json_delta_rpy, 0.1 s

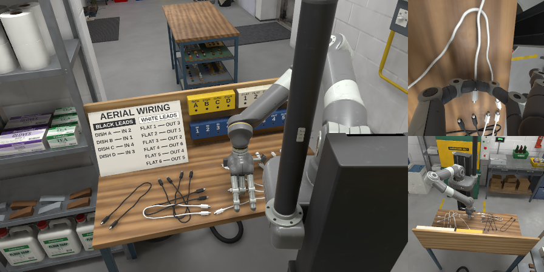R 308 238 32, -16 -2 -99, -98 -11 16, 0, tips 0 -14 158, 30 115 164, 0 8 160, -30 115 164. Base. Camera -558 301 944, 80 7 -59, 5 -100 -4

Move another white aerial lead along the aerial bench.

{"arm": {"position": {"x": 0.3, "y": 0.0, "z": -7.5}}}
